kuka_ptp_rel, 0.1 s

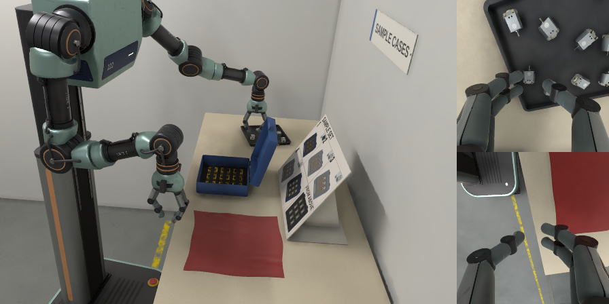R joints -9 0 120 0 -111 0, 354 -235 127, 0 0 -100, 100 1 0, 23, tips 0 -21 145, 12 20 147, -12 20 147. L joints 26 36 44 32 -78 161, 479 573 51, 0 0 -100, 99 11 0, 28, tips 0 23 146, 12 -22 147, -12 -22 147. Torso joints 848. Base. Camera 686 -1131 845, -16 87 -47, 98 21 5

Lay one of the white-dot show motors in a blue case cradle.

R: GRIP(23.3)
L: PTP_REL {A1 0.83, A2 -0.39, A3 -2.12, A4 -0.26, A5 1.34, A6 -0.85}
L: GRIP(28.1)
